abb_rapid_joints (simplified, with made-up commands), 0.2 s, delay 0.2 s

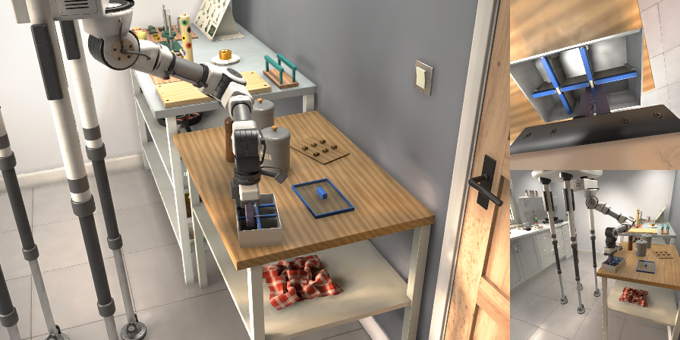R joints -28 62 105 118 122 90 -91, 542 -245 35, 0 -1 -100, -5 -100 1, 6. Torso joints 662. Base. Camera 416 -1481 864, 10 87 -48, 99 -14 -4
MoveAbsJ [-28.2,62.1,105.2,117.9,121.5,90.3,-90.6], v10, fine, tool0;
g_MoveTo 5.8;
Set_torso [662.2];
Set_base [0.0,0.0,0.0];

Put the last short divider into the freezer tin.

MoveAbsJ [-28.3,62.0,105.4,117.8,121.7,90.1,-90.6], v20, fine, tool0;
g_MoveTo 25.4;
Set_base [-0.1,0.0,0.0];
